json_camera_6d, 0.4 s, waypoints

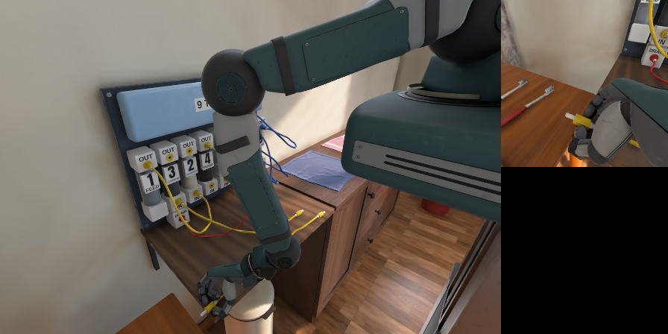R -97 341 555, -35 93 -4, -77 -27 57, 10, tips 18 29 107, 17 65 108, 6 44 74. Camera 550, -2 -89 -45
{"arm": {"position": [-0.097, 0.341, 0.555], "rotation": [-0.527, -0.232, -0.818, -0.773, -0.268, 0.574], "gripper": 0.010, "thumb": [0.018, 0.029, 0.107], "index": [0.017, 0.065, 0.108], "middle": [0.006, 0.044, 0.074]}}

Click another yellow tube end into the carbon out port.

{"arm": {"position": [-0.097, 0.342, 0.555], "rotation": [-0.526, -0.233, -0.818, -0.774, -0.267, 0.574], "gripper": 0.005, "thumb": [0.018, 0.033, 0.107], "index": [0.018, 0.061, 0.108], "middle": [0.006, 0.044, 0.074]}}
